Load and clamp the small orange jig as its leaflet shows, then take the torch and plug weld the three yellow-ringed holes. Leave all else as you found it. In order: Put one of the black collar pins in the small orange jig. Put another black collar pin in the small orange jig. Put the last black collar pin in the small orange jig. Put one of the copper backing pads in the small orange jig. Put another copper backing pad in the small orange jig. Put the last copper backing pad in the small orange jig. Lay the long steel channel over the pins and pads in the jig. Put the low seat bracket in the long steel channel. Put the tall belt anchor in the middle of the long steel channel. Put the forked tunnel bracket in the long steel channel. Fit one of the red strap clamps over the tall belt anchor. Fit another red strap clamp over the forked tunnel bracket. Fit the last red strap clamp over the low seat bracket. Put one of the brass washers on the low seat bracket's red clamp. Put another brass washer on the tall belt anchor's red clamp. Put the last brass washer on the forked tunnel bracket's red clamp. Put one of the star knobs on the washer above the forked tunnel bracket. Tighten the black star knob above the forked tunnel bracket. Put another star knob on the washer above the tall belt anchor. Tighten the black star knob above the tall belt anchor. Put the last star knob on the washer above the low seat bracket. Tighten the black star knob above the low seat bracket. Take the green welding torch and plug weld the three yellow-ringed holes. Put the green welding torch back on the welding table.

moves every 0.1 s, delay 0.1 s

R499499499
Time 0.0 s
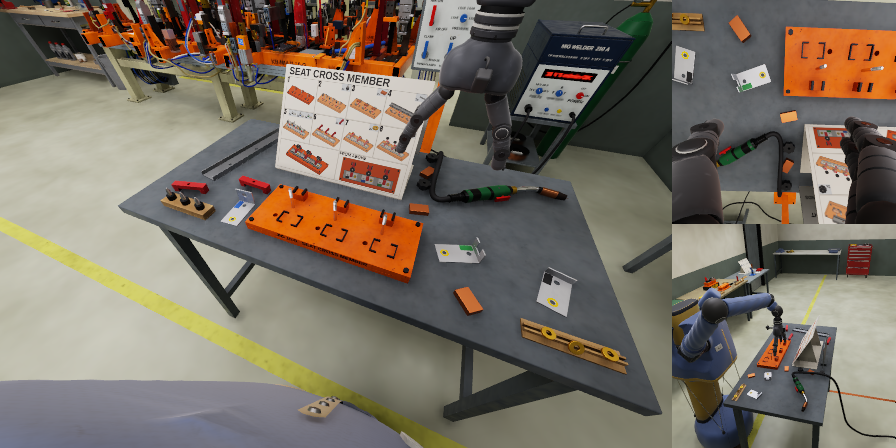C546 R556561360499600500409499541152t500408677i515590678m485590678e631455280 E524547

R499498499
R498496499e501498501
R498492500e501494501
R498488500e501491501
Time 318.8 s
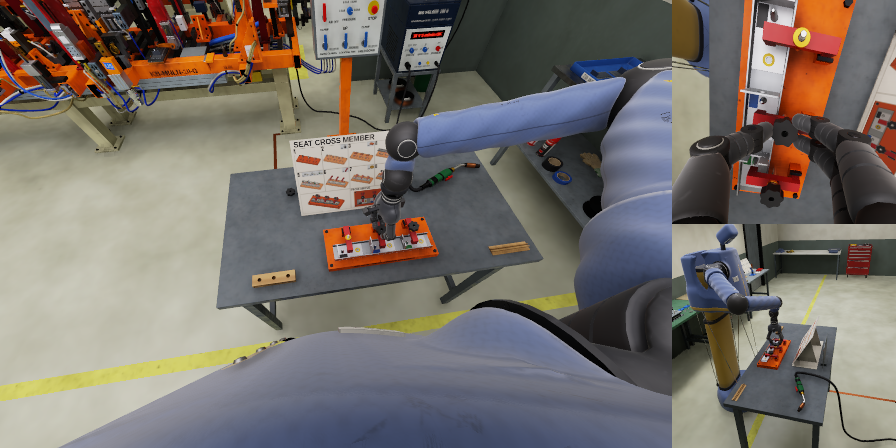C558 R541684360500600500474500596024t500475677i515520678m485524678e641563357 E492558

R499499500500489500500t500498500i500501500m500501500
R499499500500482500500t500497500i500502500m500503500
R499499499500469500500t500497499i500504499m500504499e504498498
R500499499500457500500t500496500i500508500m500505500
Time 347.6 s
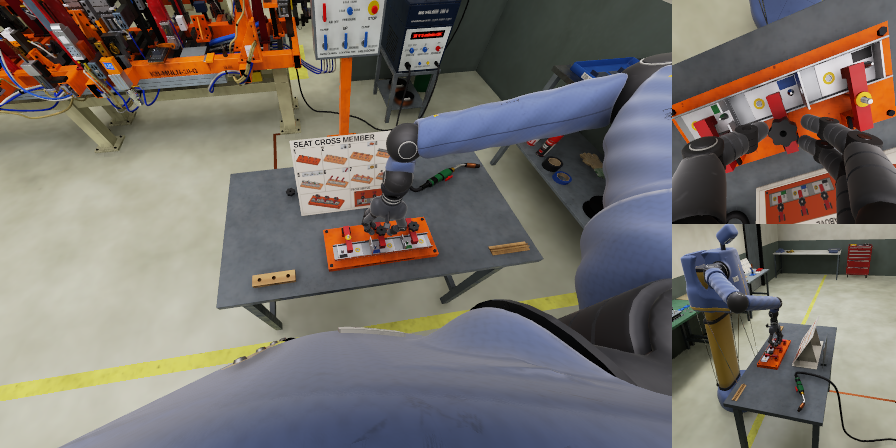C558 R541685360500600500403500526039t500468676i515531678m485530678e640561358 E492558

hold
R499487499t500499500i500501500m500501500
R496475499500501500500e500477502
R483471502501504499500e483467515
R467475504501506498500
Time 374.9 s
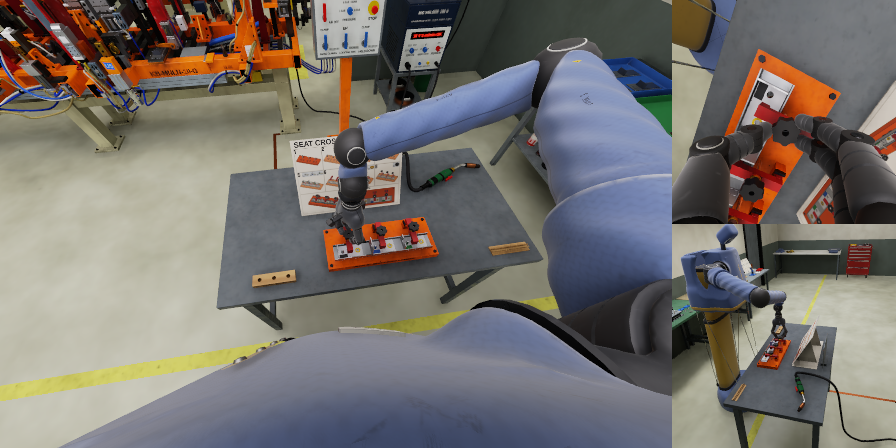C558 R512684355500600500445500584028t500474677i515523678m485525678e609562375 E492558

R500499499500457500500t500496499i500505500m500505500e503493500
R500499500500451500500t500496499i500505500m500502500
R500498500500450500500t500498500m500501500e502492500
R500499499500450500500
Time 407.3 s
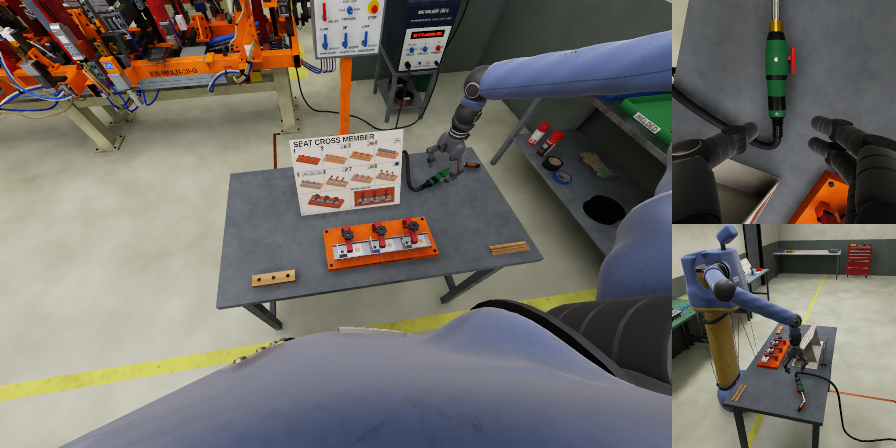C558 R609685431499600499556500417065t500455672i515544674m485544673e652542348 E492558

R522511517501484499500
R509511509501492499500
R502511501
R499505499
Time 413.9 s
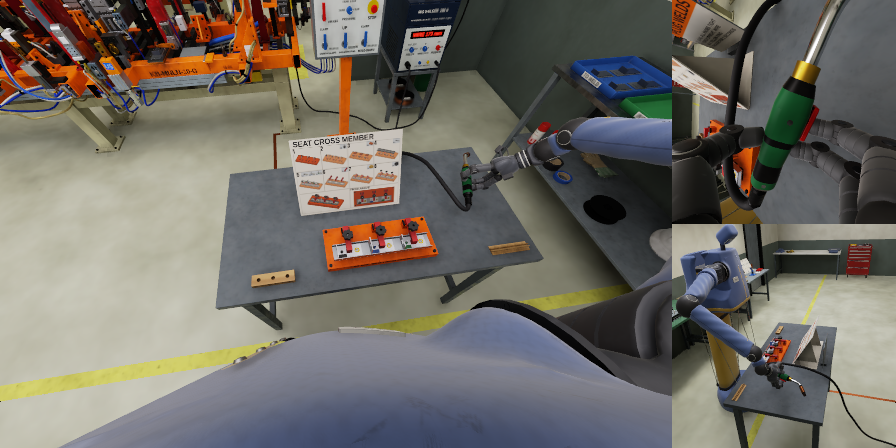C558 R629685413428568509569571515037t500467660i515536662m485516661e681556308 E492558

R498487486501499522500i500490498m500485491e499520498
R497488486501499519500e499522497
R497488486501498516500e499523496
R497488487501499513500e500525496
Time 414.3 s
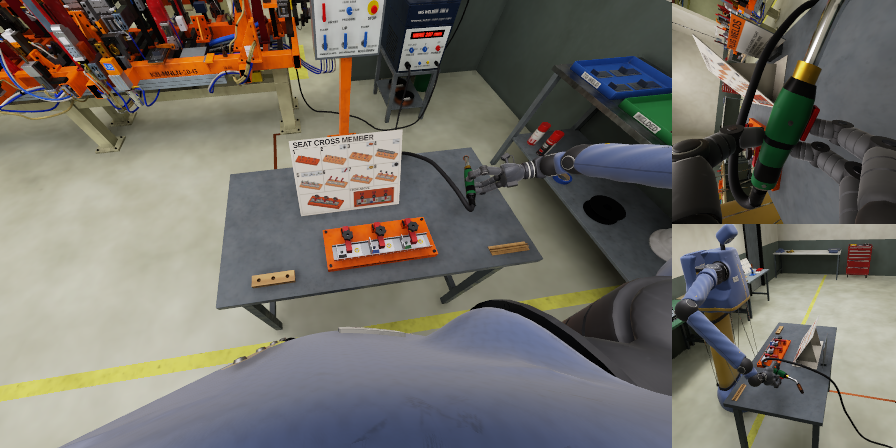C558 R628681408411544509545588516037t500467659i515536663m485517661e682563305 E492558

R497488488501499512500e499523495
R497488488500499511500t500512494m500484490e498524495
R496487486499499510500
R495483484497499510500
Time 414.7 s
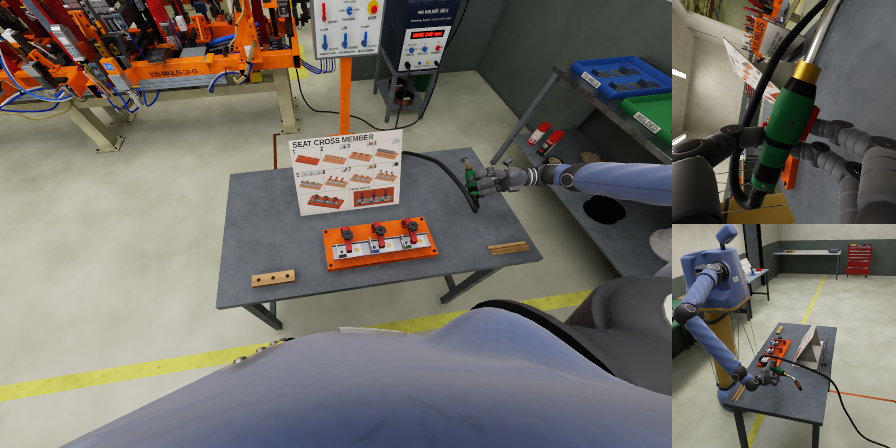C558 R627677404404529508529594516037t500468659i515537663m485517661e682569302 E492558

R495481482495500510500
R495481481494500509500
R494480480493499509500e501517487
R492477478491499509500e500515488
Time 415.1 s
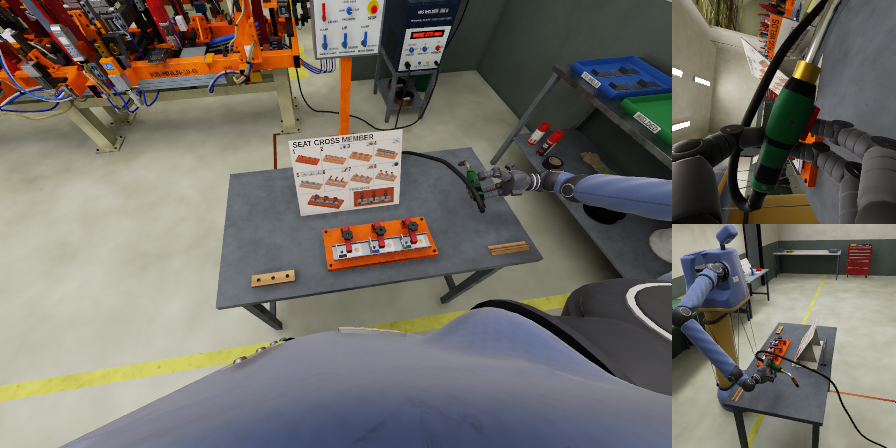C558 R625671397402517507517598509036t500468659i515537663m485517660e685573294 E492558

R491475475488499509500i500490499m500483489e503512485
R489471471486499508500
R487467465484498507500
R485463460483498506500
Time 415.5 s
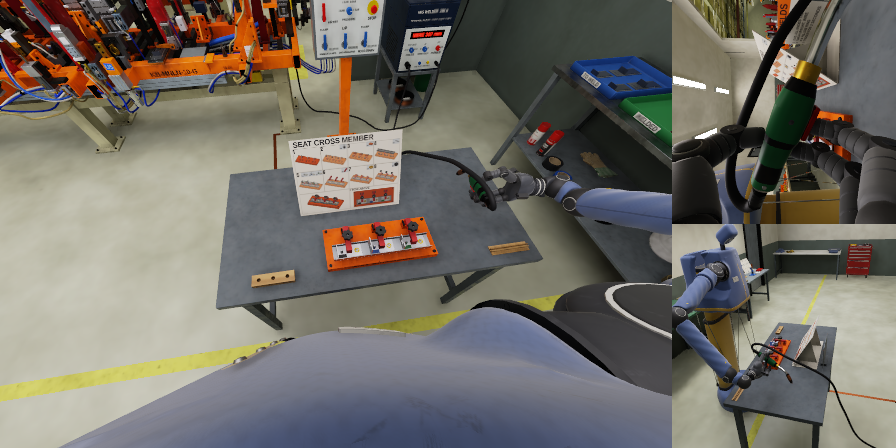C558 R622662387400506505506599492037t500468659i515537663m485517660e687572287 E492558

R484461457483499504500
R483461456485499503500
R482461454486499502500
R482464452486499502500
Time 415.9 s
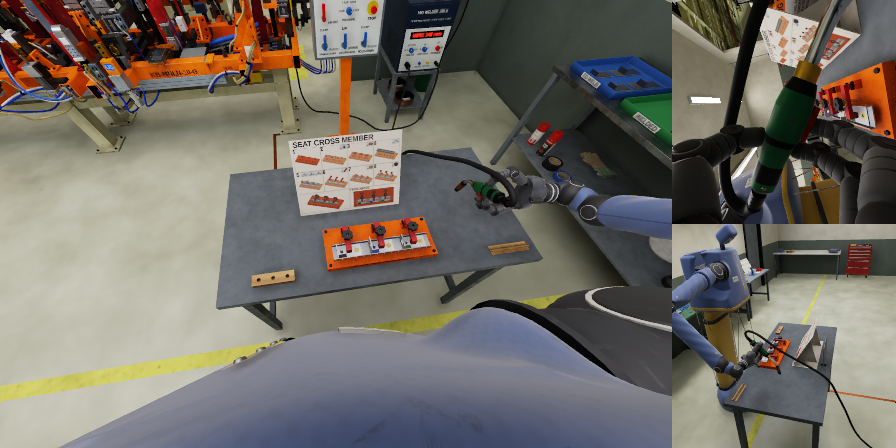C558 R616648371400502504500595467036t500468659i515537663m485517660e693559274 E492558

R483467450488500502500
R484472448492499501500
R486478445495499501500
R488484442
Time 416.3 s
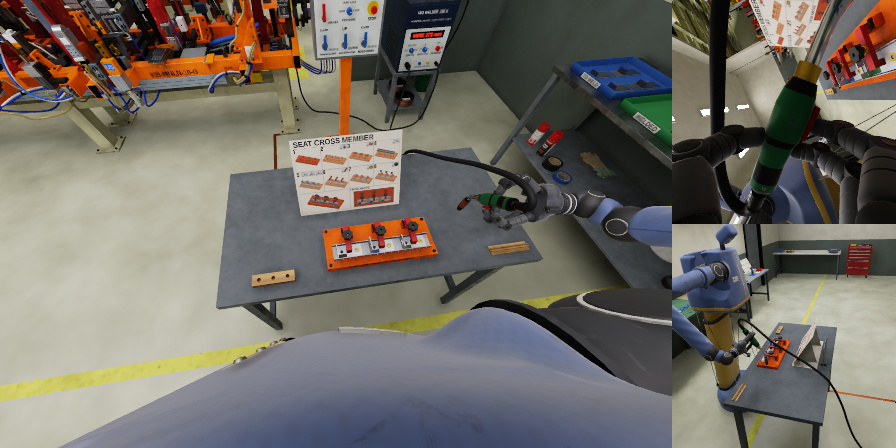C558 R609636351400501504499587451036t500468659i515537664m485517660e695541264 E492558

R491488440499498500500t500511496m500482488
R493489440499497500500
R492490442
R487492445500497500500
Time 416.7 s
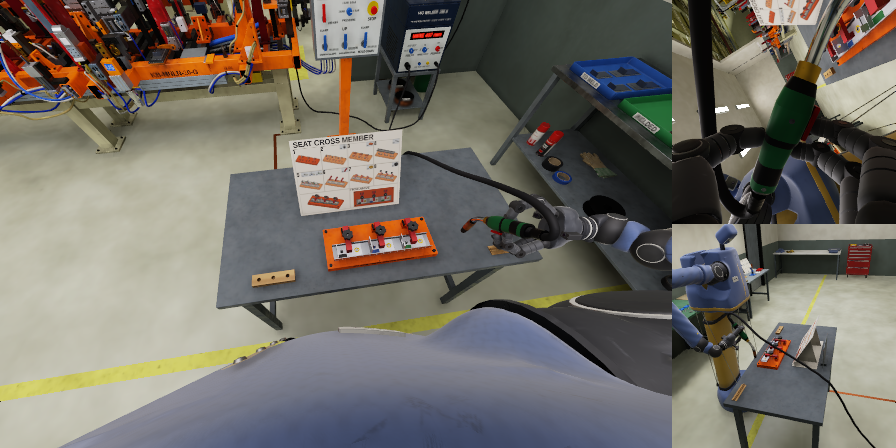C558 R606631328400500502499585447036t500468659i515537664m485517660e694525258 E492558

R474494454e496482500
R460495464e497490504
R450495476e499500507
R446496484
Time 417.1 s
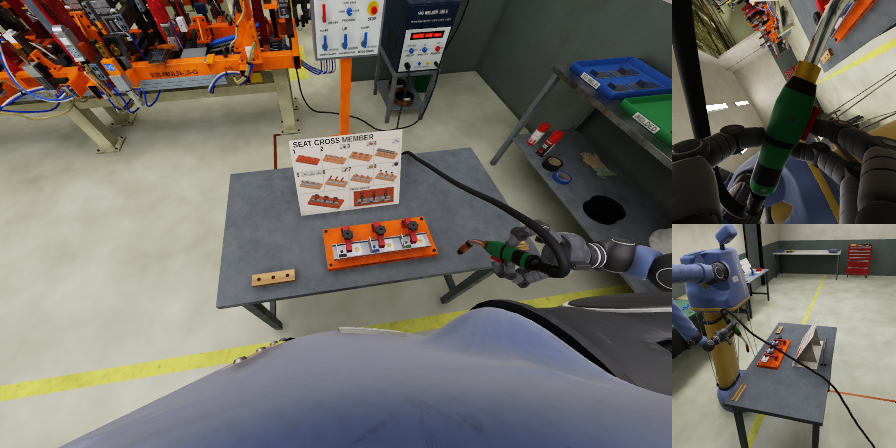C558 R596629309400500501499584446036t500468659i515537664m485517659e692515258 E492558

R442497488
R440497490
R440497493501498499500
R441498498501496498500
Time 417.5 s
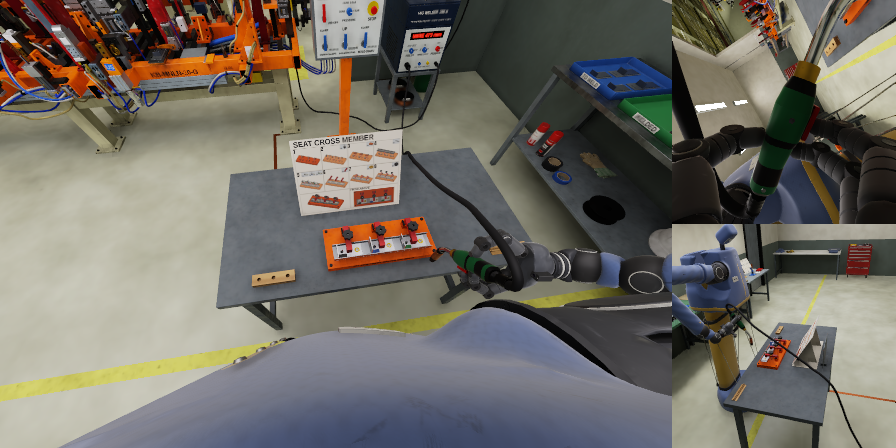C558 R572629303400499500500584446036t500468659i515537664m485517659e693521261 E492558

R443499507502494497500
R445499516502492495500
R446499525502490494500
R449500529502488494500
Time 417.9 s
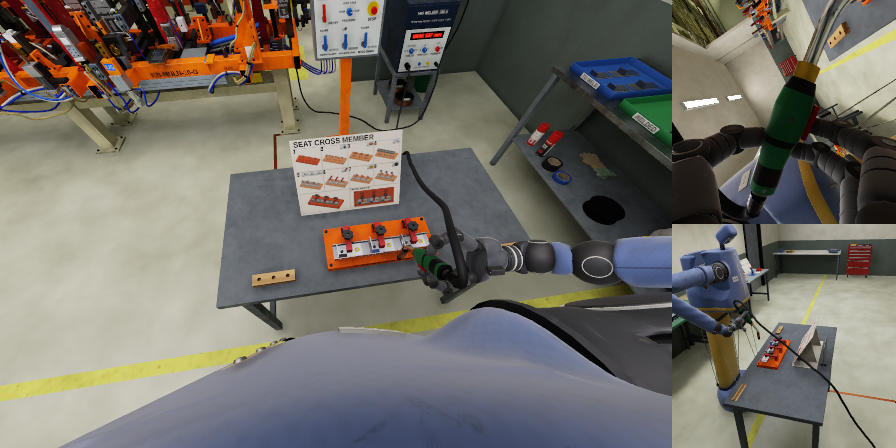C558 R549630306400502492506584447036t500468659i515537664m485517659e695538267 E492558

R455500531502488494500
R462499529502489494500t500513495i500486493m500487496
R468499525503491495500
R474498520503493496500
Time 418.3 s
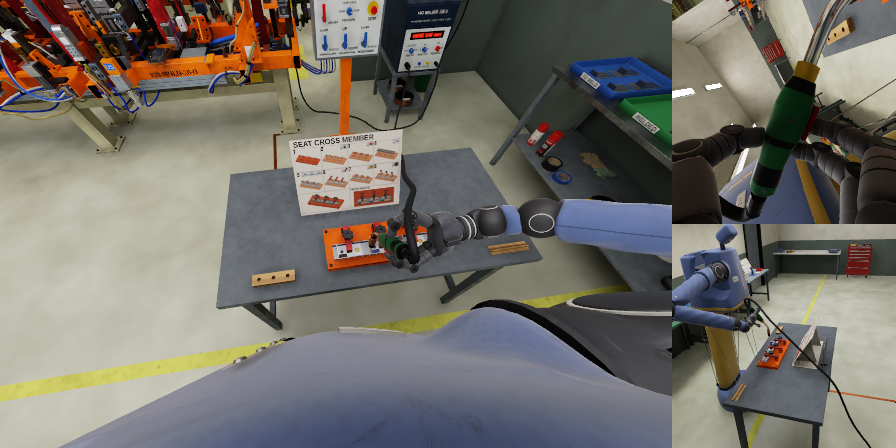C558 R531631318403508475520584449036t500468658i515537664m485517659e692565277 E492558

R485498511502496497500
hold
R500497498
R500497498
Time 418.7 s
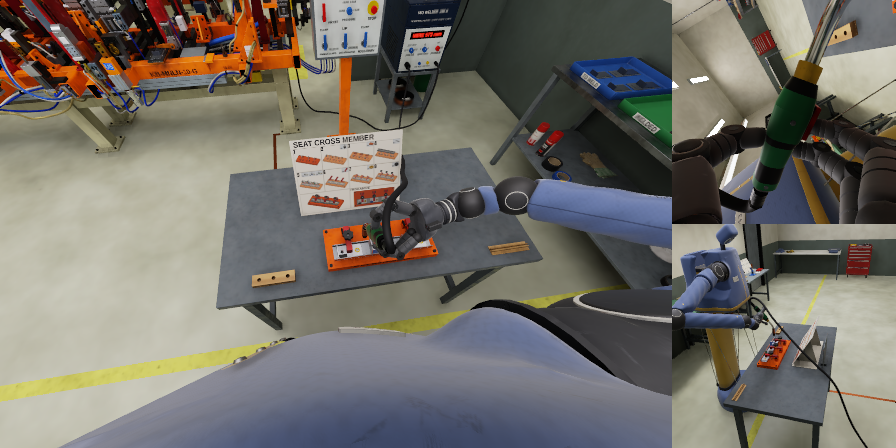C558 R524632323406511469526584452036t500469658i515537662m485518661e688577284 E492558

R499497499501500499500
hold
hold
hold
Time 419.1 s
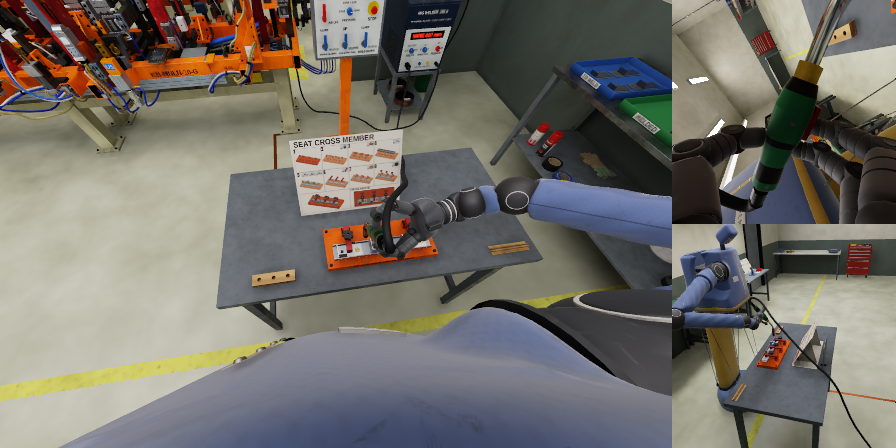C558 R524632324406512469526584452036t500469658i515538662m485518661e688577284 E492558

hold
hold
hold
hold
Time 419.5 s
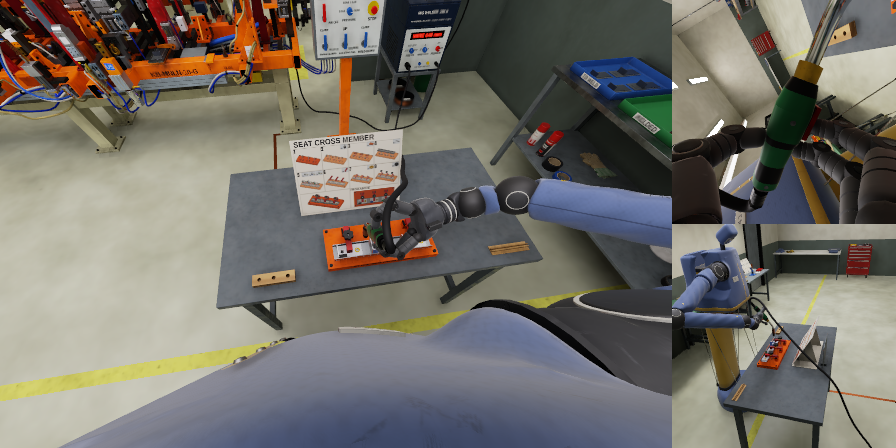C558 R524632323406512469526584452036t500469658i515538662m485518661e688577284 E492558

hold
hold
hold
hold
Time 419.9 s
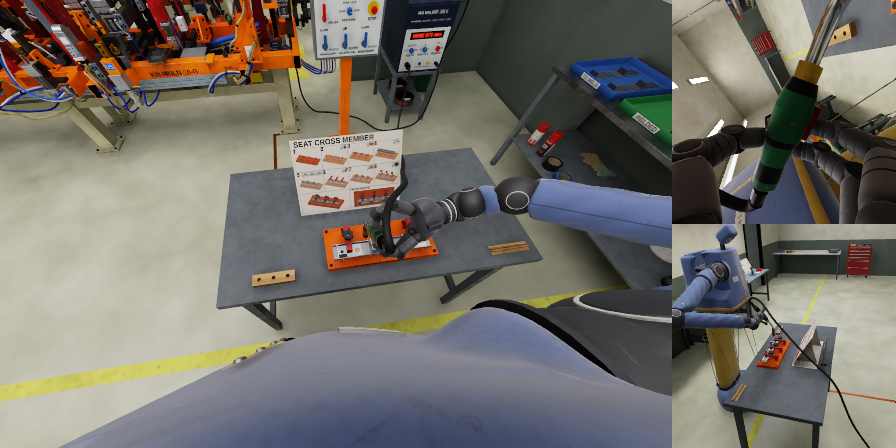C558 R524632323406512469526584452036t500469658i515538662m485518661e688577284 E492558

hold
hold
hold
hold
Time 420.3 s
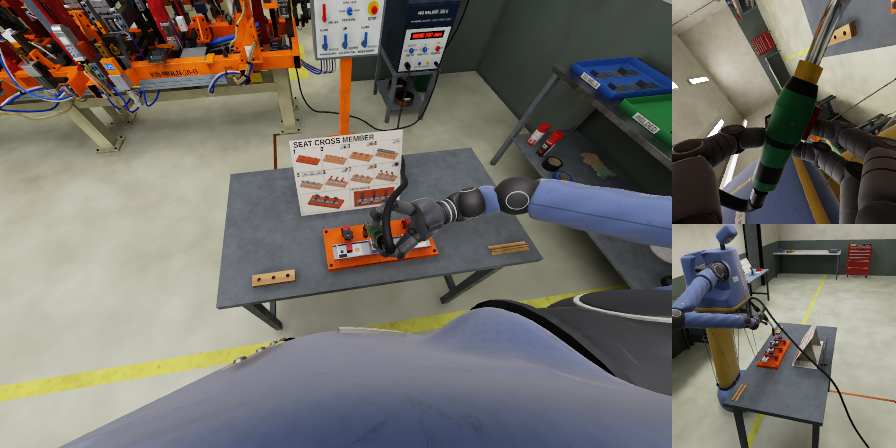C558 R524632323406512469526584452036t500469658i515538662m485518661e688577284 E492558

hold
hold
hold
hold
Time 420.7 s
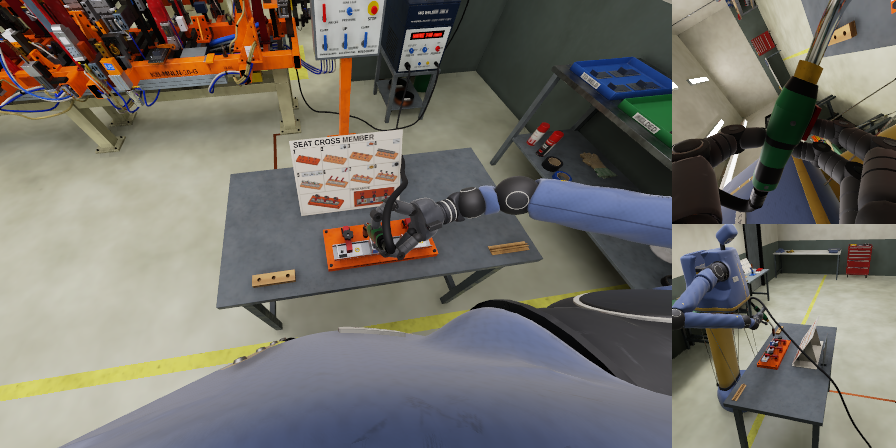C558 R524632323406512469526584452036t500469658i515538662m485518661e688577284 E492558

hold
hold
hold
hold
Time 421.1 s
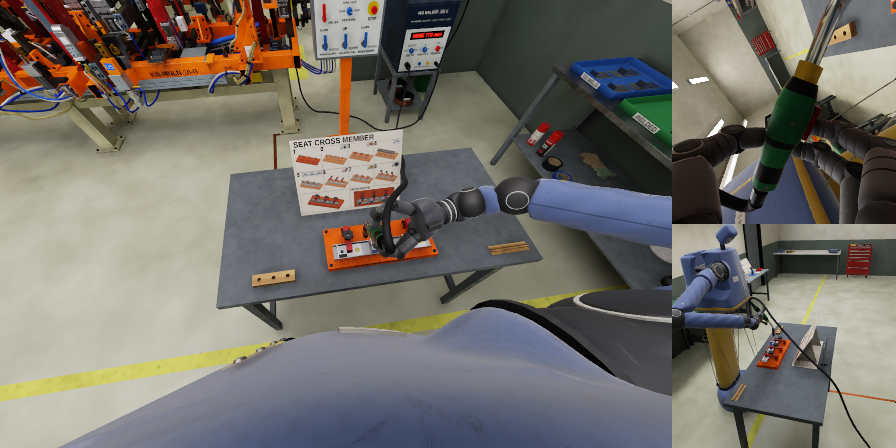C558 R524632323406512469526584452036t500469658i515538662m485518661e688577284 E492558

hold
hold
hold
hold
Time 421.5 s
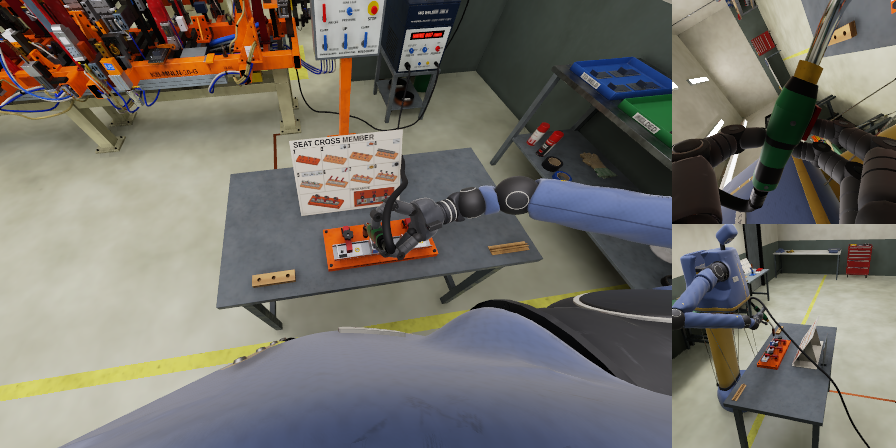C558 R524632323406512469526584452036t500469658i515538662m485518661e688577284 E492558

hold
hold
hold
R499498499500498500500
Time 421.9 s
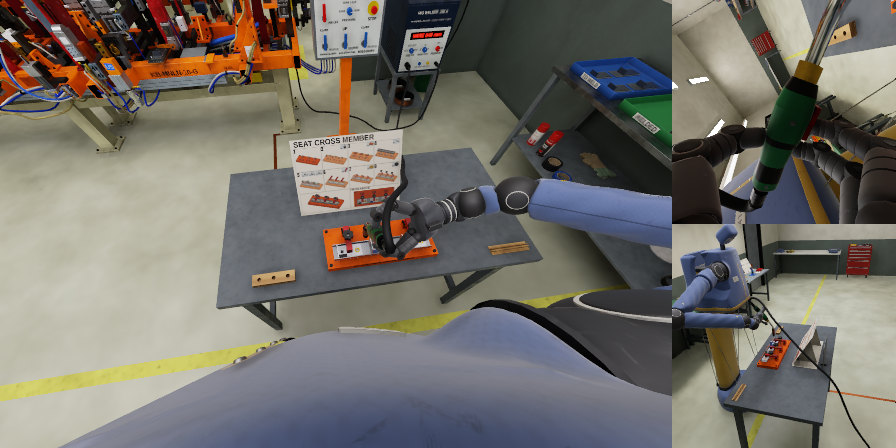C558 R524632323406512469526584452036t500469658i515538662m485518661e688577284 E492558

R500499499499495501500
R501500501498493502500
R501501502498492503500
R500506502498492503500
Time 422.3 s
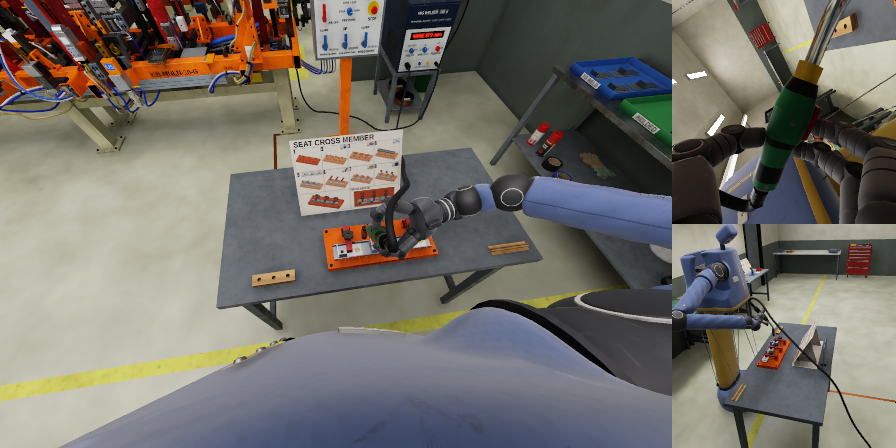C558 R525632324407509463527583451036t500469658i515538662m485518661e687580286 E492558

R500512501498493503500
R499518499e492514511
R499522499e494509509
R498520498
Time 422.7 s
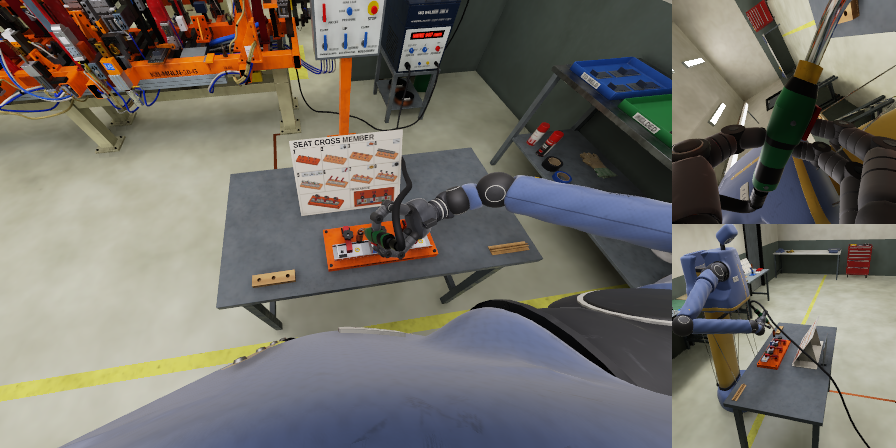C558 R526638324411503455527583451036t500469658i515538662m485518661e683588291 E492558

R499516498
R499508498
hold
hold
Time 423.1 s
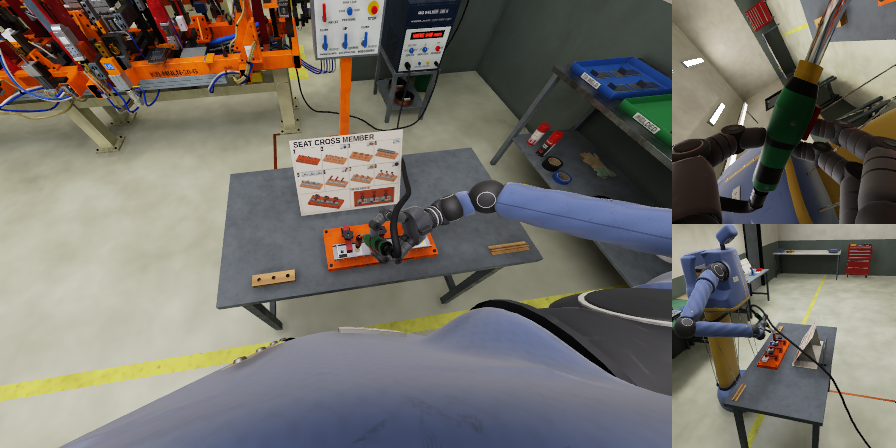C558 R526646324411503455527583451036t500469658i515538662m485518661e681591293 E492558

hold
R499500498
R499503497
R498506497
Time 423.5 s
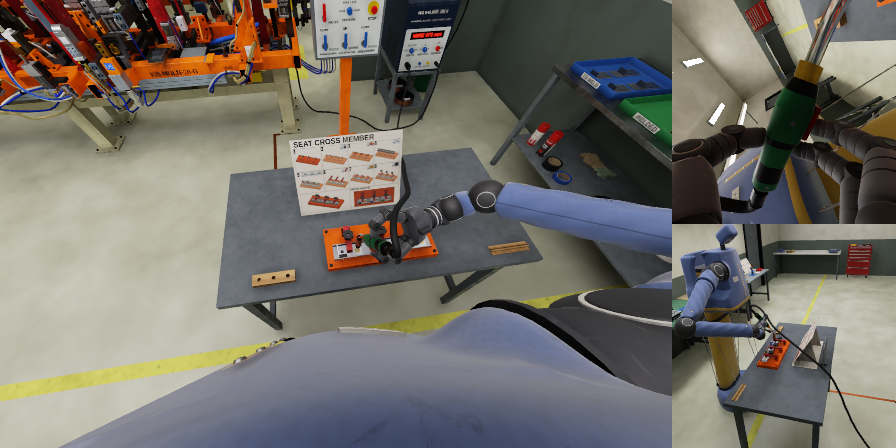C558 R526646324411503455527583451036t500469658i515538662m485518661e681592293 E492558

R498506498
hold
hold
hold
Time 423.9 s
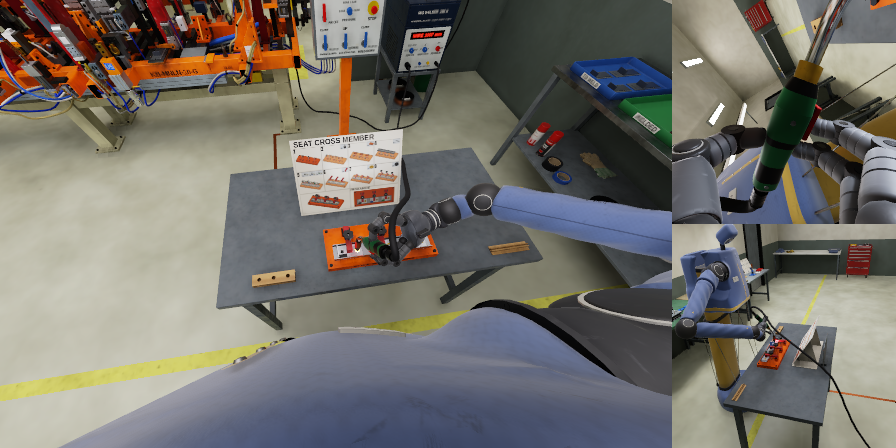C558 R525649324411503455527583451036t500469658i515538662m485518661e681593293 E492558

hold
hold
R499498499
hold
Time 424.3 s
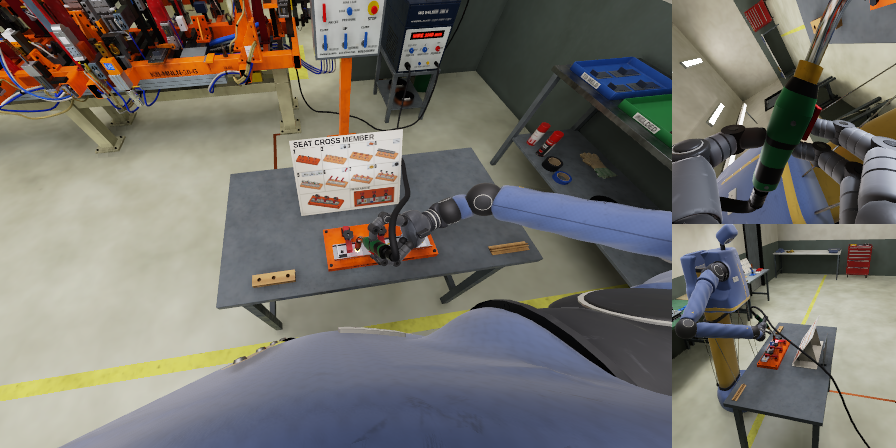C558 R525649324411503455527583451036t500469658i515538662m485518661e681593293 E492558

hold
hold
hold
hold
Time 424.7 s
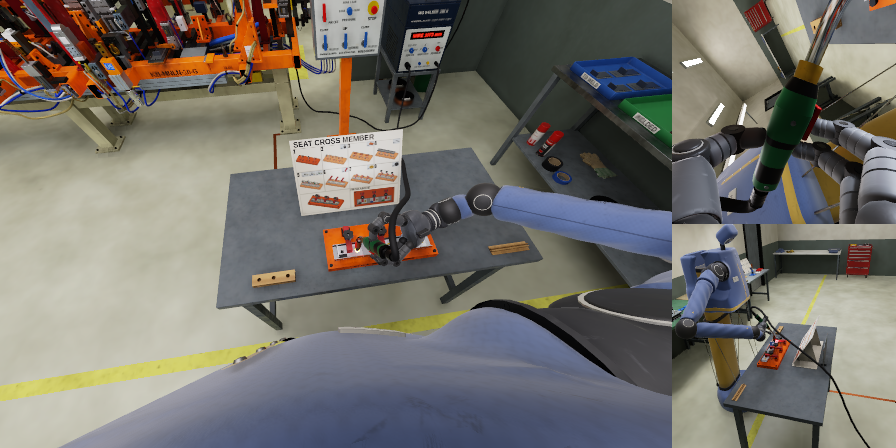C558 R525649324411503455527583451036t500469658i515538662m485518661e681593293 E492558

hold
hold
hold
hold
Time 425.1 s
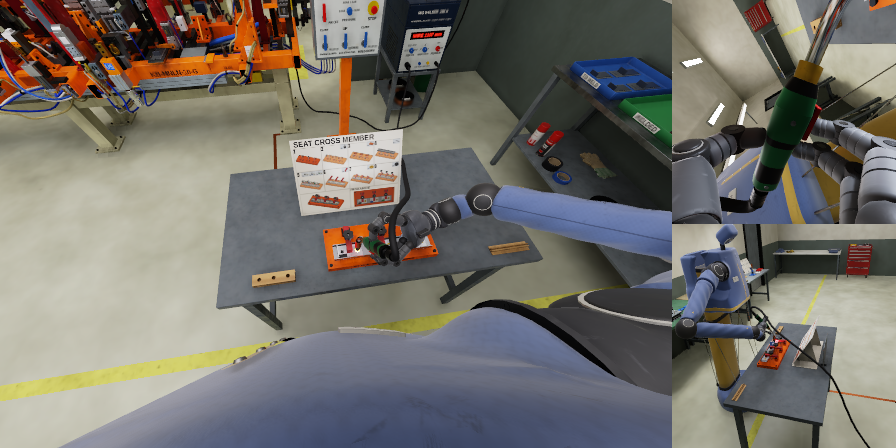C558 R525649324411503455527583451036t500469658i515538662m485518661e681593293 E492558

hold
hold
hold
hold
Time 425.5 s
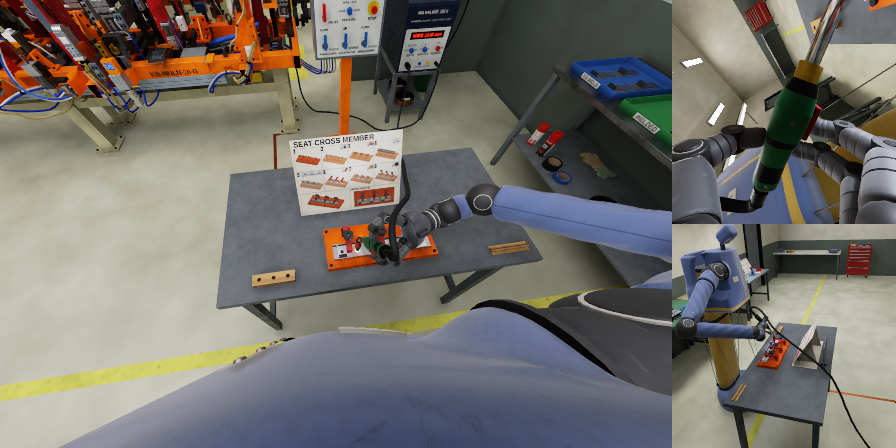C558 R525649324411503455527583451036t500469658i515538662m485518661e681593293 E492558

R500496499
R502491501499500502500
R506486504498501505500
R512481506496502508500
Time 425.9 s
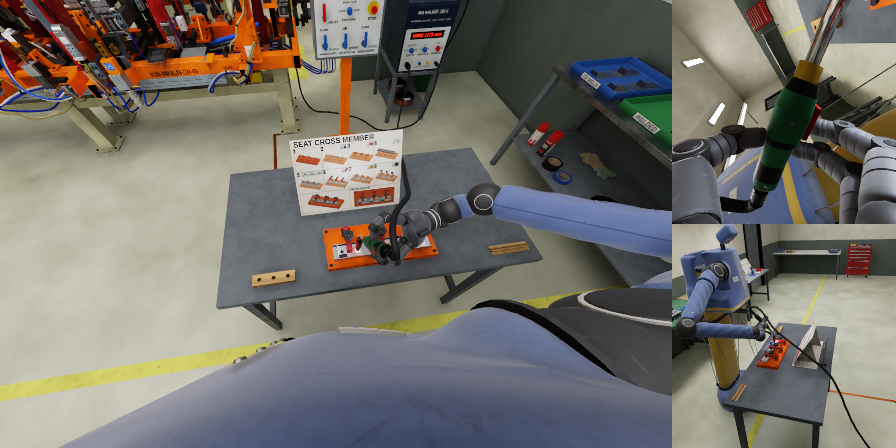C558 R526648324411501455526582450036t500469658i515538662m485518661e681593293 E492558

R517476507496503510500
R522473507496502510500
R528473507496501509500i500485494m500485493
R534476506498503505500
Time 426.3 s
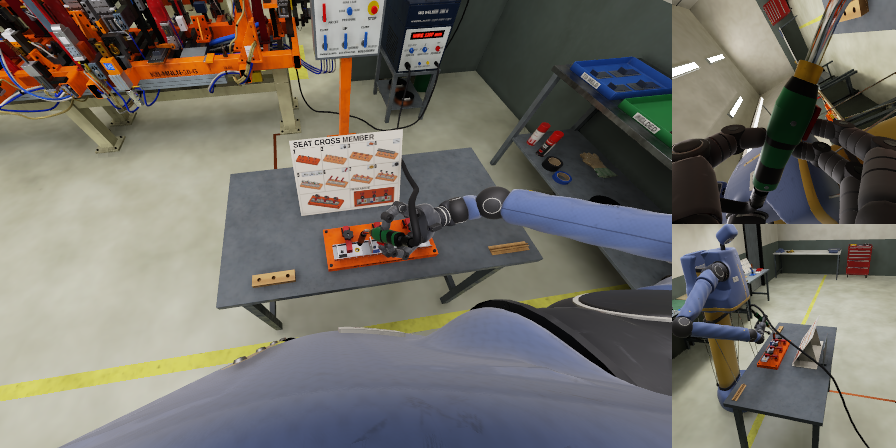C558 R533640328410487459514582444036t500469658i515538662m485518661e684589288 E492558

R537481503500505500500
R537489500502506495500
R533500498504506492500
R521511496504505490500
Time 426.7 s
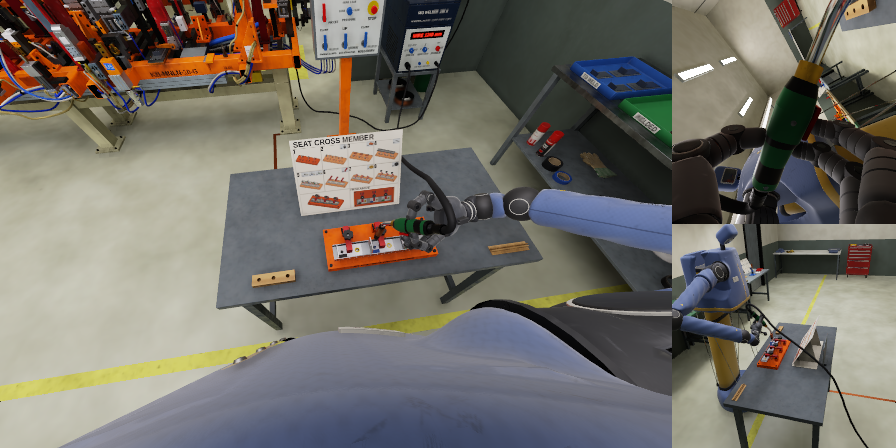C558 R548633330408485464510581442036t500469658i515538662m485518661e690575280 E492558

R508518495504503491500
R497521494504501493500
R492520495504500494500
R493512497
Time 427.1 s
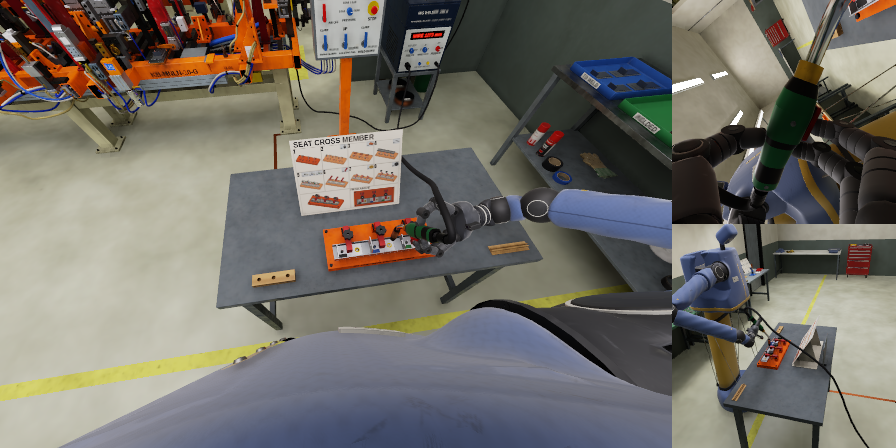C558 R554640330405497469516582445036t500469658i515538662m485518661e692568277 E492558

hold
R499497498501500499500
hold
R499497498
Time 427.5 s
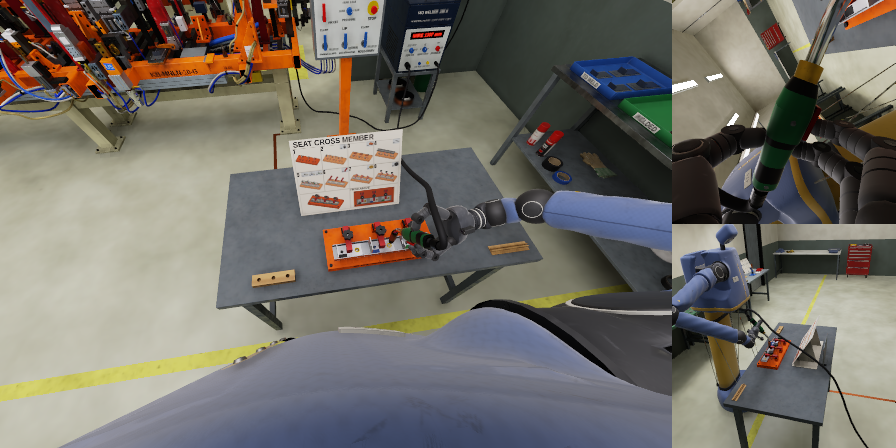C558 R552644329405500468518582446036t500469658i515538662m485518661e691570278 E492558

R499502499
R499507499
R499508499
R499506498
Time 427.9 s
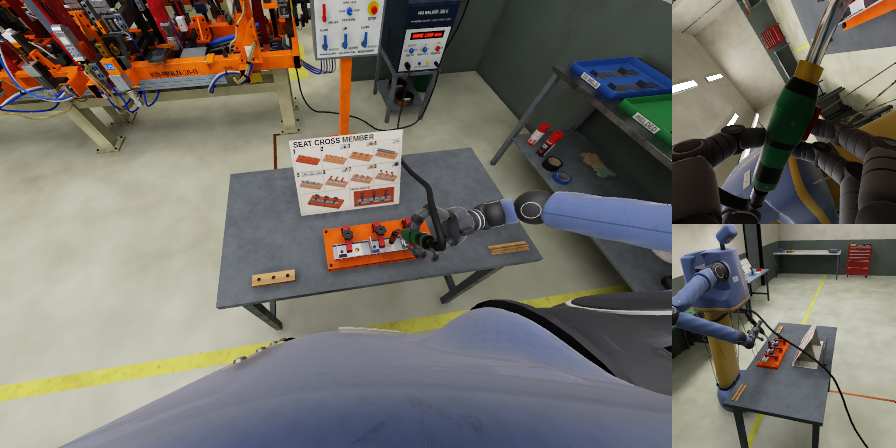C558 R553646329405500469518582446036t500469658i515538662m485518661e691571278 E492558

R498503498
hold
hold
hold
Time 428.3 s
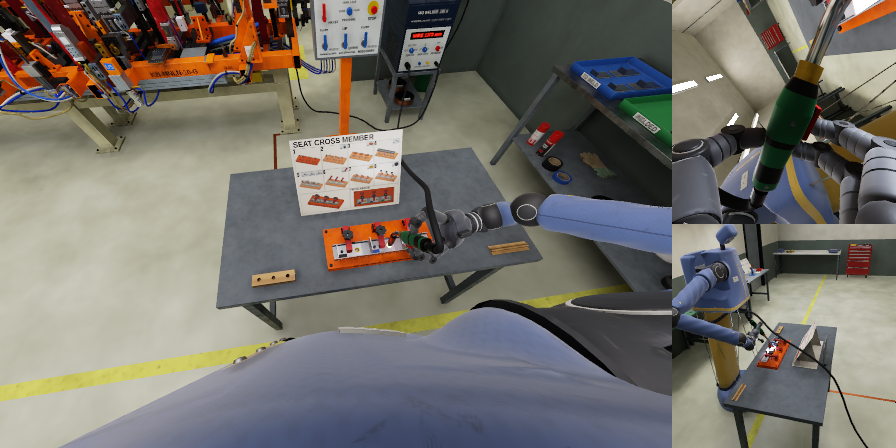C558 R552649329405500468518582446036t500469658i515538662m485518661e690573279 E492558

hold
hold
hold
hold
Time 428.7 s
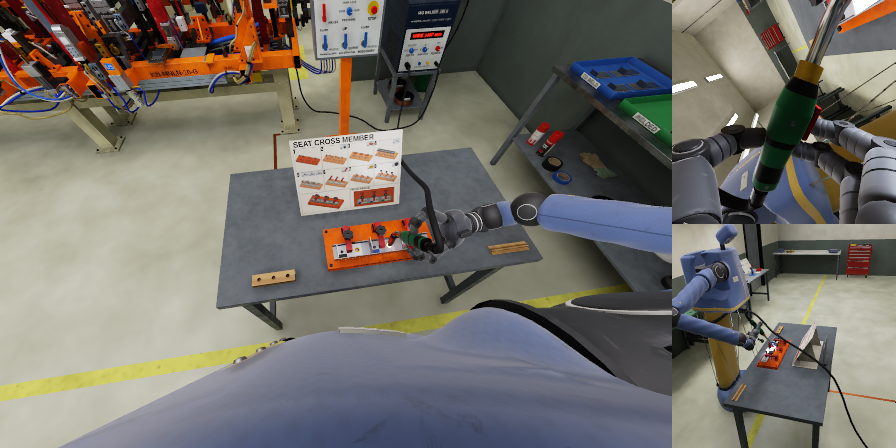C558 R552649329405500468518582446036t500469658i515538662m485518661e690573279 E492558

hold
hold
hold
hold
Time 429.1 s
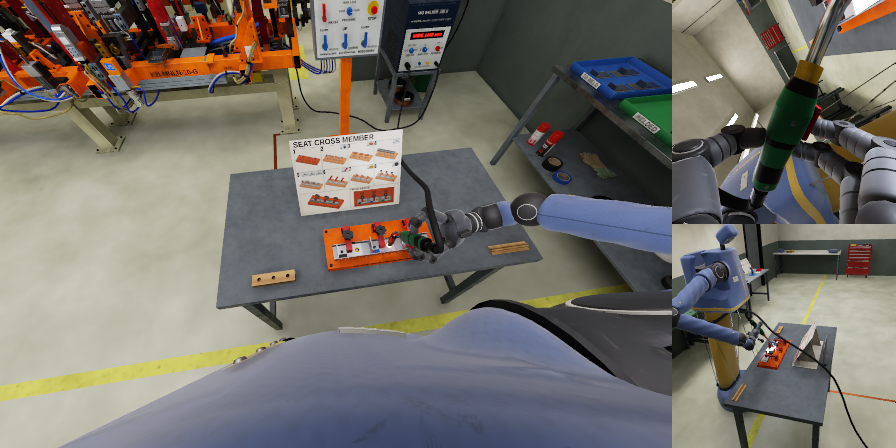C558 R552649329405500468518582446036t500469658i515538662m485518661e690573279 E492558

hold
hold
hold
hold
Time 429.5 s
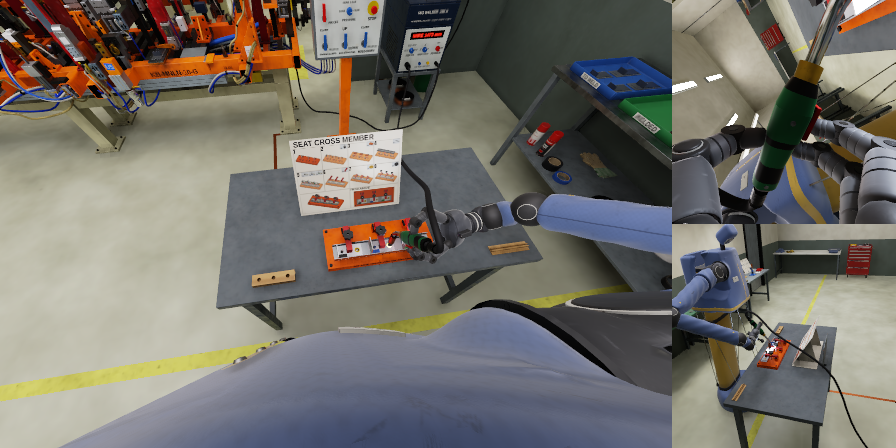C558 R552649329405500468518582446036t500469658i515538662m485518661e690573279 E492558

hold
hold
hold
R499496499
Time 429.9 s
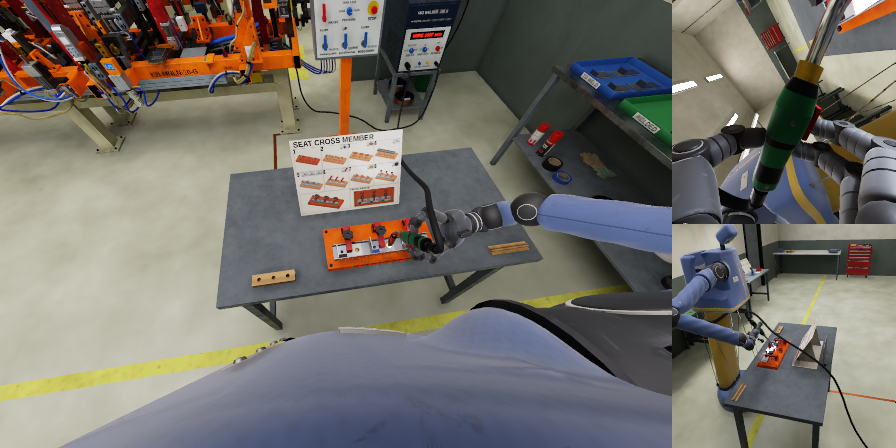C558 R552649329405500468518582446036t500469658i515538662m485518661e690573279 E492558

R497490504498499498500
R495482509495498497500
R494474515492497496500
R495470518490498495500
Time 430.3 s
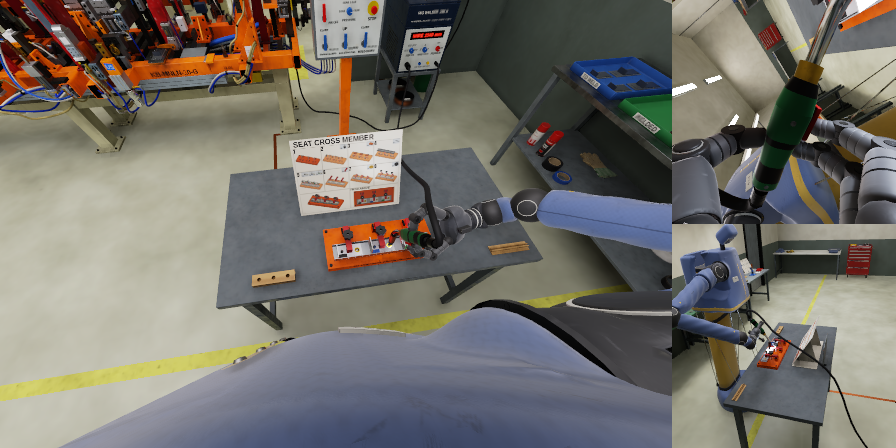C558 R552646331405501467520579443036t500469658i515538662m485518661e690573280 E492558

R498468522489499496500
R503469522489500497500
R516473517493502498500
R529478508498504499500
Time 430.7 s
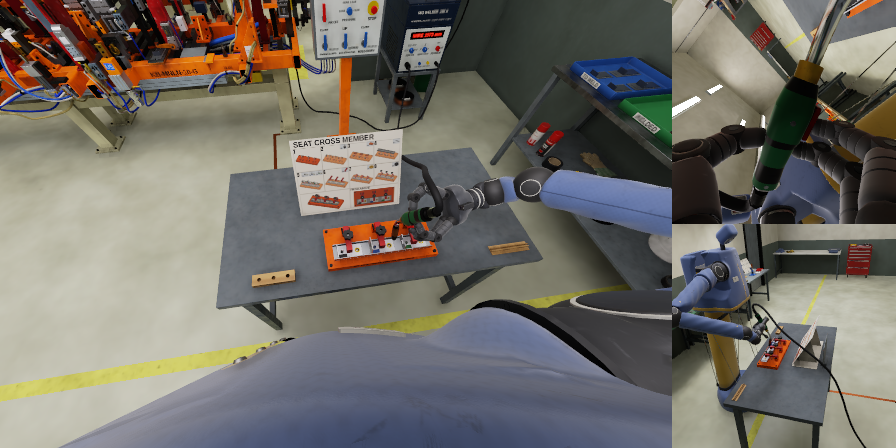C558 R551634340406500465526567431036t500469658i515537662m485518661e690572281 E492558

R539486499504505500500
R542494492507505501500
R542503487510505502500
R538512483512504502500
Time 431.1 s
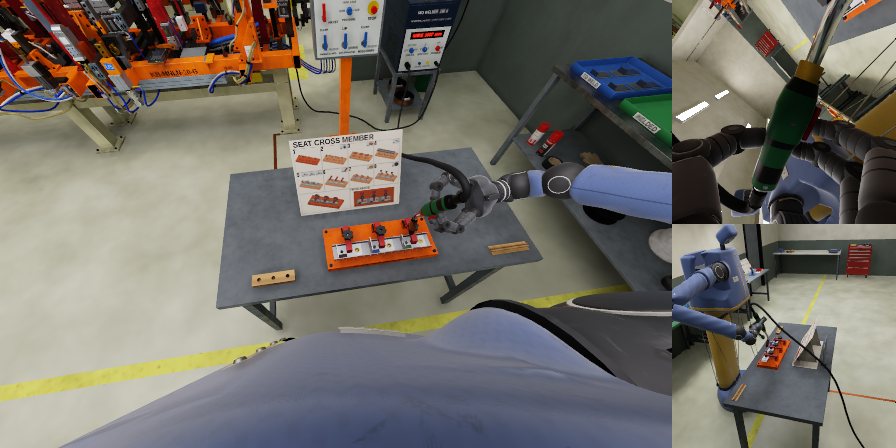C558 R566629342404501471522568430036t500469658i515538662m485518661e693557274 E492558

R526520481513503502500
R514525481512502502500
R506526483510501501500
R502523487508500500500
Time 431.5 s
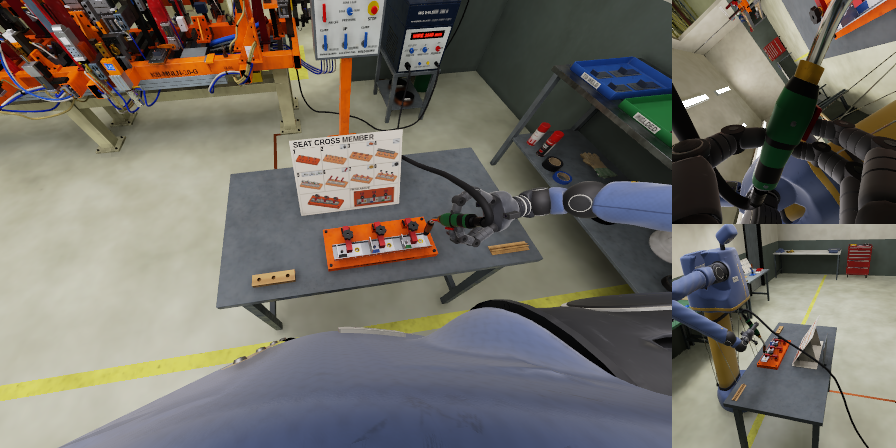C558 R578637336403502476516578440036t500469658i515538662m485518661e694548271 E492558

R500513492
R499504496
hold
hold
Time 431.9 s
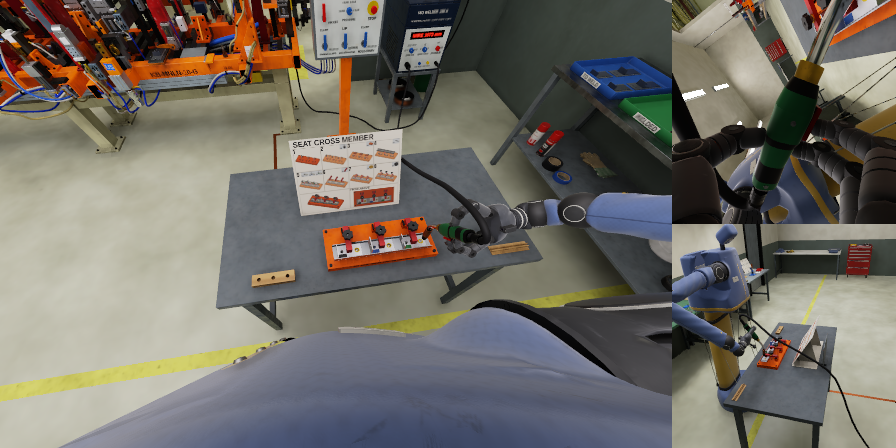C558 R579645333403503477516582445036t500469658i515538662m485518661e694551271 E492558

R497501500
R496505501
R497507501
R499506499
